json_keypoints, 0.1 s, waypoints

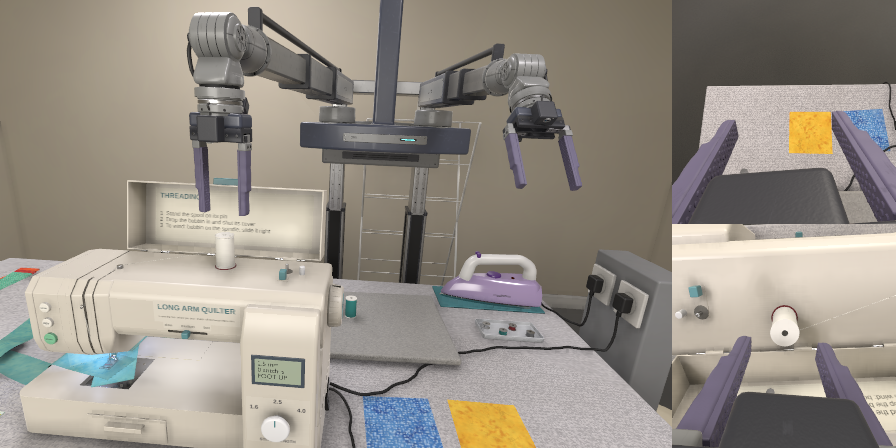R 894 -284 1131, 0 0 -100, -14 -99 0, 55. L 810 235 1182, 62 5 -79, 9 -100 0, 80. Camera 1453 -75 1262, -96 -6 -26, -7 100 4
{"right": {"points": [894.5, -283.1, 1250.5, 899.6, -246.6, 1130.4, 889.4, -320.6, 1130.7]}, "left": {"points": [735.8, 228.5, 1276.0, 813.9, 184.9, 1181.6, 805.4, 284.6, 1181.5]}}

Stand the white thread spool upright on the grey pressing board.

{"right": {"points": [893.4, -282.8, 1208.6, 900.2, -246.4, 1088.5, 890.1, -320.4, 1088.8]}, "left": {"points": [735.5, 228.7, 1233.9, 813.8, 185.7, 1139.4, 804.9, 285.3, 1139.6]}}
